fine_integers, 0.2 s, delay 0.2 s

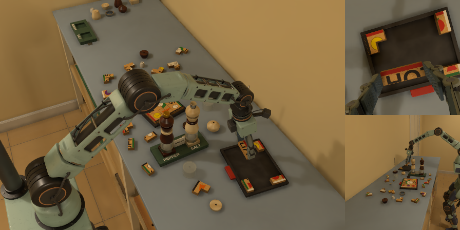R 706 -15 113, 22 -3 -97, -13 -99 0, 77. Base. Camera 96 -650 1135, 31 63 -72, 90 -44 0
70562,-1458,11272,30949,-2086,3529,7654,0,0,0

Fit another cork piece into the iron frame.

78448,-3725,9284,30989,-1953,3735,7171,-3,22,0
